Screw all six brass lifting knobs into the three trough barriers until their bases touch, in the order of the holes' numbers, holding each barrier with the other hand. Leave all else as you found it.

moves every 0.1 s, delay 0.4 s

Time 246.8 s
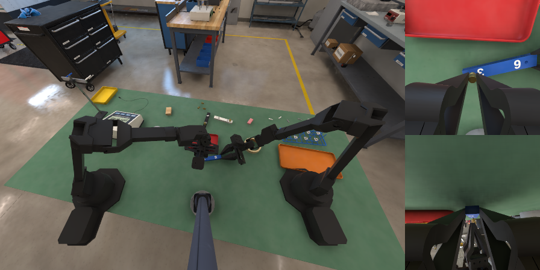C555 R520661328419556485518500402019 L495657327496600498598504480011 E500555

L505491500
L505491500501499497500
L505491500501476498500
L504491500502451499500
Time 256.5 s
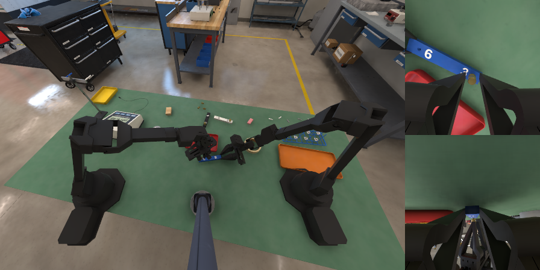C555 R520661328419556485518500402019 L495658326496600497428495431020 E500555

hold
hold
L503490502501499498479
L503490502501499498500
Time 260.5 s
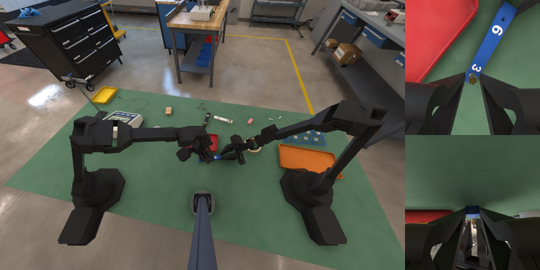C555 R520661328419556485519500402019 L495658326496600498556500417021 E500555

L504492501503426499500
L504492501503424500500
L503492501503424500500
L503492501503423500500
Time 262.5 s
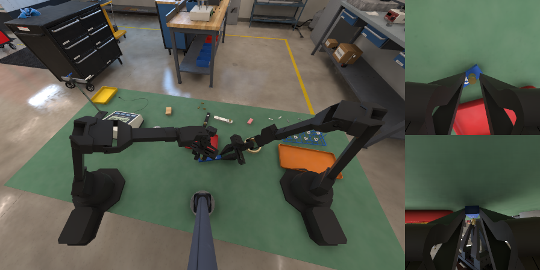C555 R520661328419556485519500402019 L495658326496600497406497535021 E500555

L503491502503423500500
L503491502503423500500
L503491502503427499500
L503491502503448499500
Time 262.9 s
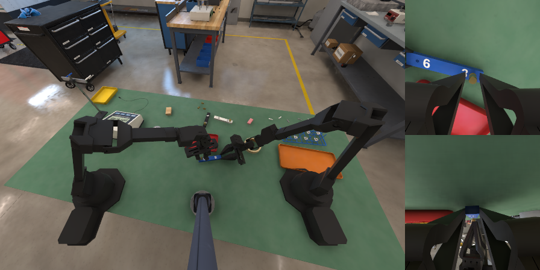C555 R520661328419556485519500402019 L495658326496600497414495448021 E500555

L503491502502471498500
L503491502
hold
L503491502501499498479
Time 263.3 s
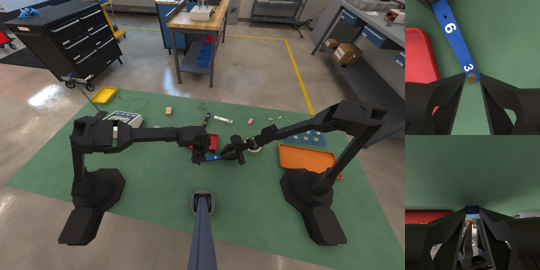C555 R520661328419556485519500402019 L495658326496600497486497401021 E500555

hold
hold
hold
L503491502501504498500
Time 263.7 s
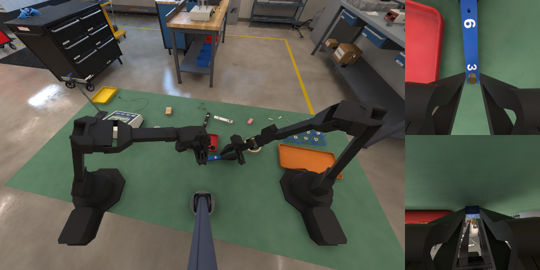C555 R520661328419556485519500402019 L495658326496600497510498401021 E500555

L503491502500524497500
L503491502499549497500
L503491502499567496500
L503491502498574496500
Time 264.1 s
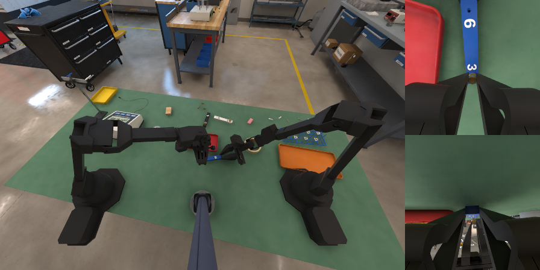C555 R520661328419556485519500402019 L495658326496600497510498401011 E500555

L503491502498575496500
L503492502498576496500
L503492502498576496500
L503492502498576496500
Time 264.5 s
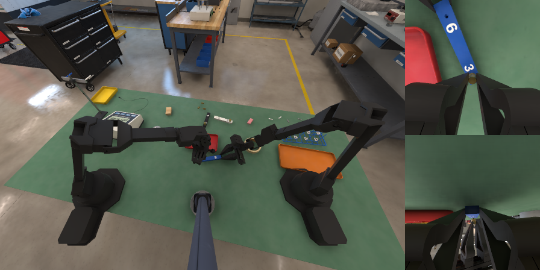C555 R520661328419556485519500402019 L495658326496600497467496406011 E500555

L503492502498576496500
L504492502498577496500
L504492502498577496500
L504493502498577496500
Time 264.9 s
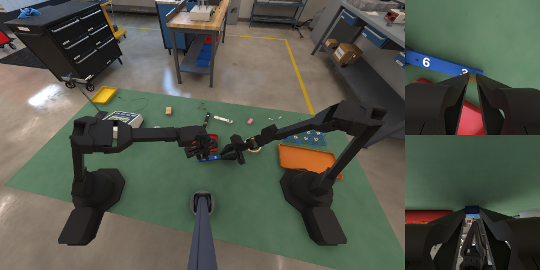C555 R520661328419556485519500402019 L495658326496600497406495466011 E500555

L504492502498576496500
L504492502498576496500
L504492502498576496500
L504492502498576496500
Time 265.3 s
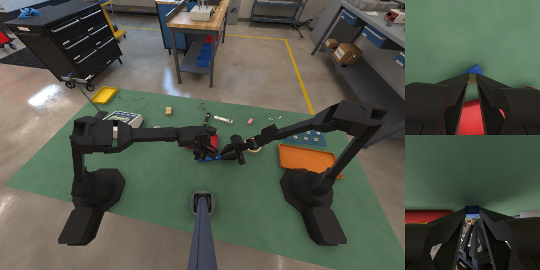C555 R520661328419556485519500402019 L495658326496600497415498552011 E500555

L504492502498577496500
L504492501498577496500
L504492501498577496500
L504492501498577496500
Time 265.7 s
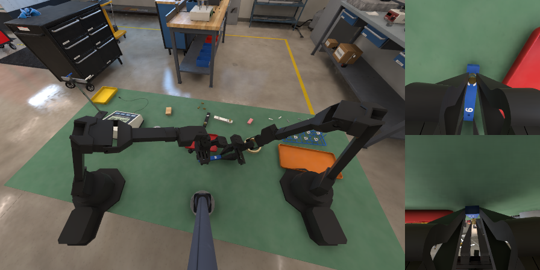C555 R520661328419556485519500402019 L494658326496600497487502599011 E500555

L504492501498577496500
L504492501498577496500
L504492501498577496500
L504492501499577496500
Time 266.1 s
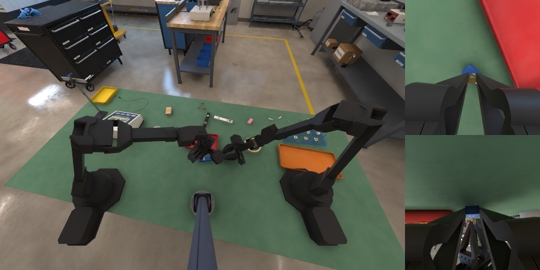C555 R520661328419556485519500402019 L494658327496600497569505572011 E500555

L503492501499577496500
L503492501499572496510
L503492501499552497500
L503492501500528497500
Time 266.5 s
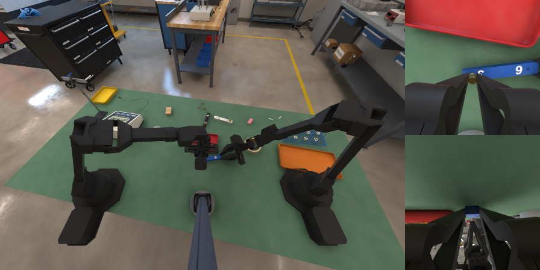C555 R520661328419556485519500402019 L495658327496600497599504490011 E500555

hold
L503491501501499498500
L503491501501476499500
L503491501502452499500
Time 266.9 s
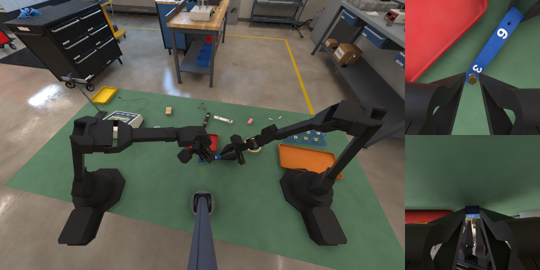C555 R520661328419556485519500402019 L495658327496600498561501421021 E500555

L503491501503433499500
L504491501503426499500
L504491501503424500500
L504491501503424500500
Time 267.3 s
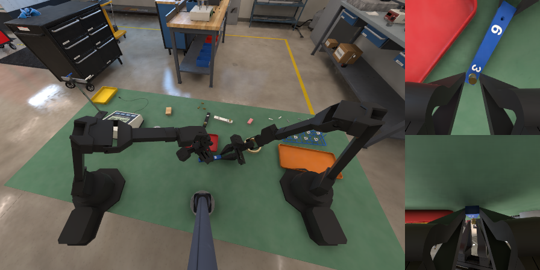C555 R520661328419556485519500402019 L495658327496600498560500420021 E500555

L504491501503424500500
L505491501504423499500
L505491501504423499500
L505491501504423499500
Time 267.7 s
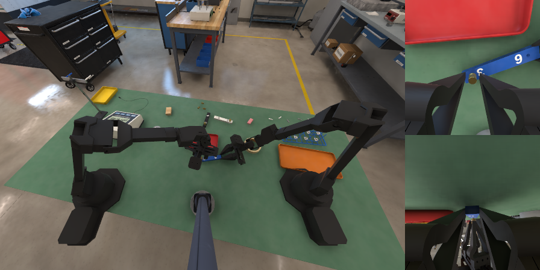C555 R520661328419556485519500402019 L495658327496600498599504488021 E500555

L505491501503424499500
L505491501503424499500
L505491501503424499500
L505491501503423499500
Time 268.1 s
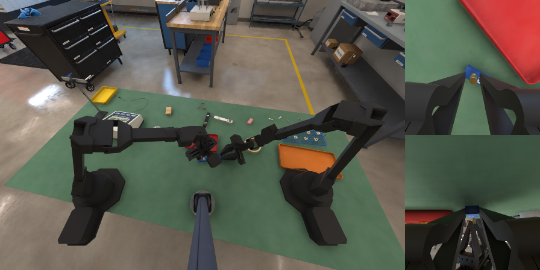C555 R520661328419556485519500402019 L494658327495600497571505570021 E500555

L505491501503423499500
L505491501503423499500
L504491501503423499500
L504491502503423499500
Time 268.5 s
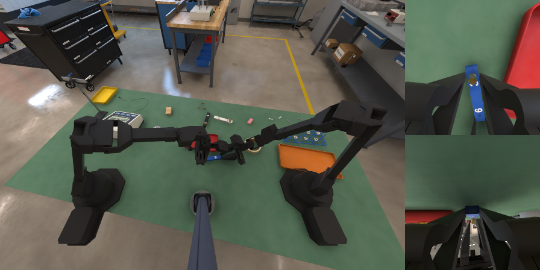C555 R520661328419556485519500402019 L494658326495600497490502599021 E500555

L504491502503423499500
L504492502503423500500
L503492502503423500500
L504492502503423500500
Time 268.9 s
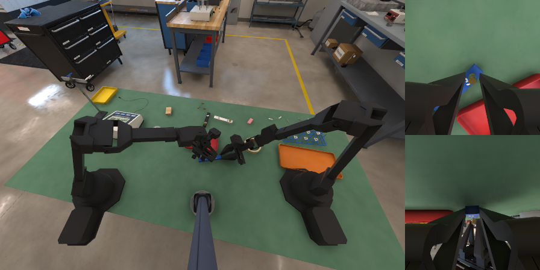C555 R520661328419556485519500402019 L494658326496600497416498555021 E500555

L504492502503423500500
L504491502503423499500
L504491502504423499500
L504492502503427499500
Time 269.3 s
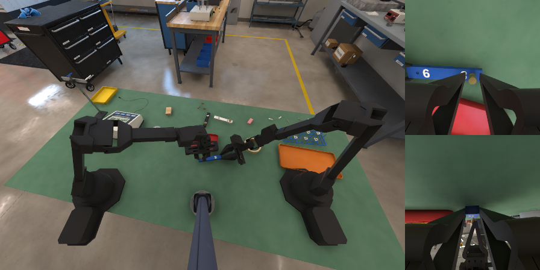C555 R520661328419556485519500402019 L495658326496600497405495469021 E500555

L504491502503448499500
L503491501502472499500
hold
L504491501501497498500
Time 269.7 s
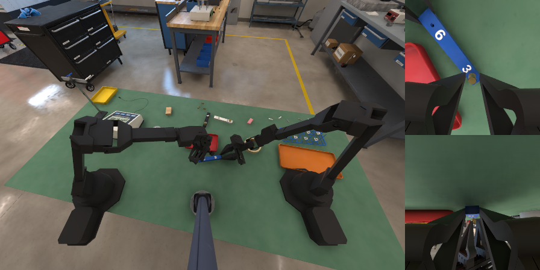C555 R520661328419556485519500402019 L495658326496600497465496406021 E500555

L504491501501499498479
hold
hold
hold
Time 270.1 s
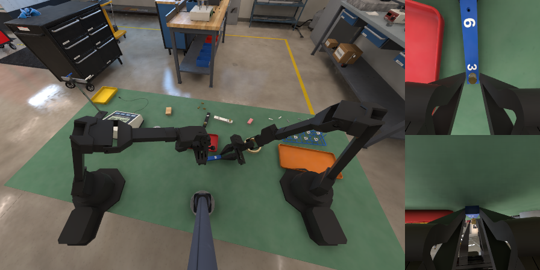C555 R520661328419556485519500402019 L495658327496600498510498401021 E500555

L505491501501504497500
L505491501500525497500
L504491501499549496500
L504491501498567496500
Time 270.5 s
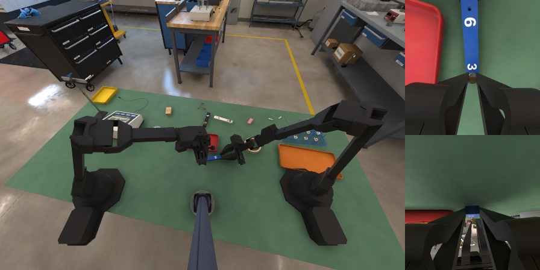C555 R520661328419556485518500402019 L494658326496600498511498401011 E500555

L504492501498574496500
L504492501498576496500
L504492500498576496500
L504492500498576496500
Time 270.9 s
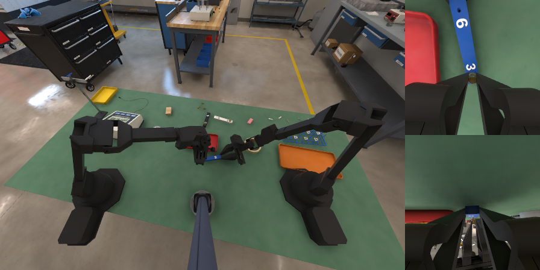C555 R520661328419556485518500402019 L494658327496600498488497401011 E500555

L504492500498577496500
L504492500498577496500
L504492500498577496500
L503492500498577496500
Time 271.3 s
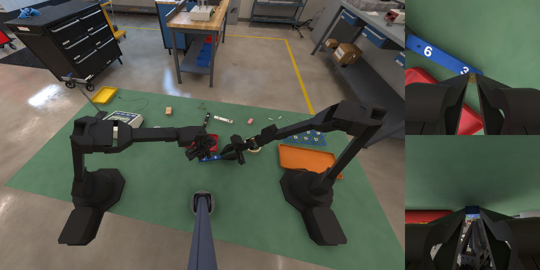C555 R520661328419556485518500402019 L495658327496600498416495446011 E500555

L503492500498577496500
L503492500498577496500
L503492501498577497500
L503492501498577497500
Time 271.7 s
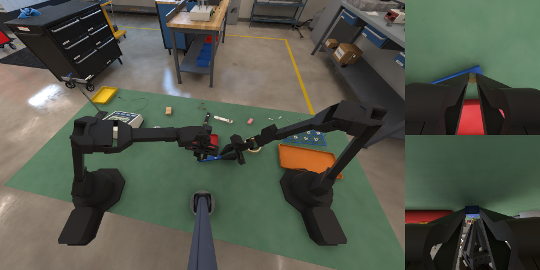C555 R520661328419556485518500402019 L495658327496600498405497532011 E500555

L503492501498577497500
L503492501498576497500
L503492501498576497500
L503492502498577497500
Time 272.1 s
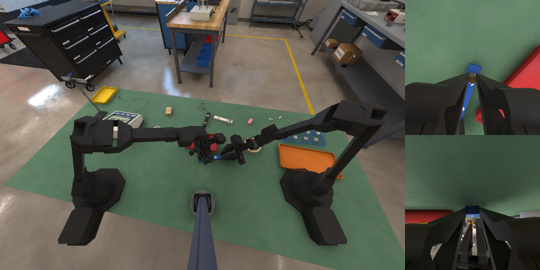C555 R520661328419556485518500402019 L495658327496600498466501594011 E500555

L503493502498577497500
L503492502498577496500
L503492502498576496500
L503492502498576496500
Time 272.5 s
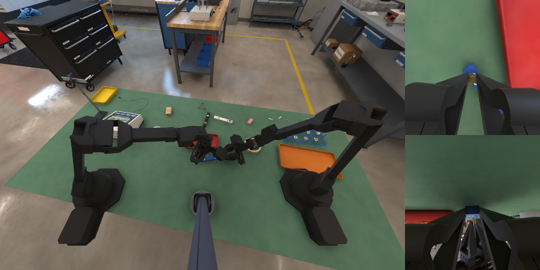C555 R520661328419556485518500402019 L495658326496600498552504586011 E500555

L504492502498576496500
L504492502498577496500
L504492501499573496510
L504492501499552496500
